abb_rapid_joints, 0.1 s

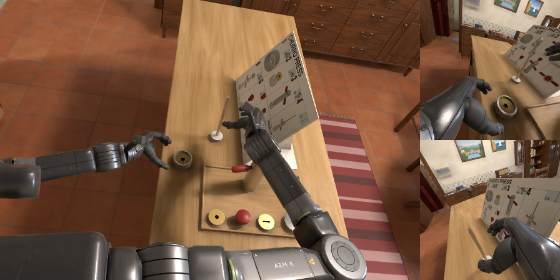R joints 1 78 -7 104 38 -33 108, 524 -476 168, 63 45 -63, 60 -80 4, 64, tips 15 7 125, 24 86 126, 6 86 125, -10 41 66, -21 39 60. L joints 58 -4 -86 69 20 -33 109, 480 -272 40, -7 -76 -64, -100 9 0, 78, tips 15 0 124, 23 -93 126, 6 -93 125, -9 -40 66, -21 -39 60. Torso joints 339. Base. Camera -114 -191 888, 59 -21 -78, -13 -98 17
T_ROB_R: MoveAbsJ [0.9,78.4,-7.2,104.2,37.5,-33.4,107.8], vmax, fine, tool0;
T_ROB_R: g_MoveTo 63.9;
T_ROB_R: Set_thumb [14.7,7.1,124.5];
T_ROB_R: Set_index [23.7,85.7,125.7];
T_ROB_R: Set_middle [6.3,86.3,125.0];
T_ROB_R: Set_ring [-9.7,40.6,65.6];
T_ROB_R: Set_little [-21.1,38.9,59.6];
T_ROB_L: MoveAbsJ [58.1,-3.9,-85.8,69.0,19.6,-32.8,108.6], vmax, fine, tool0;
T_ROB_L: g_MoveTo 78.0;
T_ROB_L: Set_thumb [15.1,-0.2,124.5];
T_ROB_L: Set_index [23.4,-93.4,125.5];
T_ROB_L: Set_middle [5.8,-93.0,125.3];
T_ROB_L: Set_ring [-9.5,-40.0,66.2];
T_ROB_L: Set_little [-20.8,-38.9,59.6];
Set_torso [339.5];
Set_base [0.0,0.0,0.0];

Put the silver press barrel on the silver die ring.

T_ROB_R: MoveAbsJ [8.3,85.8,-16.6,98.4,63.9,-24.8,82.4], vmax, fine, tool0;
T_ROB_R: g_MoveTo 64.0;
T_ROB_R: Set_index [23.7,85.9,125.7];
T_ROB_R: Set_middle [6.3,86.1,125.0];
T_ROB_R: Set_ring [-9.8,40.6,65.0];
T_ROB_R: Set_little [-20.8,38.8,59.7];
T_ROB_L: MoveAbsJ [57.2,-7.8,-86.1,63.8,18.3,-31.4,108.9], vmax, fine, tool0;
T_ROB_L: g_MoveTo 77.7;
T_ROB_L: Set_thumb [15.2,0.1,124.3];
T_ROB_L: Set_index [23.4,-93.2,125.5];
T_ROB_L: Set_middle [5.9,-92.8,125.3];
T_ROB_L: Set_ring [-9.5,-39.9,66.1];
T_ROB_L: Set_little [-21.3,-38.9,59.7];
